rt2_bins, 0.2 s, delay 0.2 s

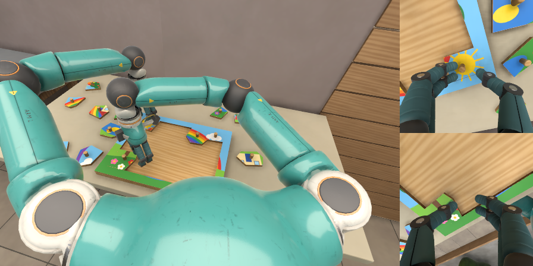R 360 176 826, 1 0 -100, -80 -61 0, 31, tips 0 -25 145, 12 23 146, -12 24 146. L 567 186 817, 0 -1 -100, 69 72 -1, 32, tips 0 26 145, 12 -23 147, -12 -23 147. Base. Camera -41 44 1325, 70 -10 -70, -8 -100 6

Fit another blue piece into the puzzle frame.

0 128 128 128 128 128 128 192 128 128 128 128 128 128 128 128 128 139 157 131 128 128 128 192 128 128 128 128 128 128 128 128 128 128 128 128
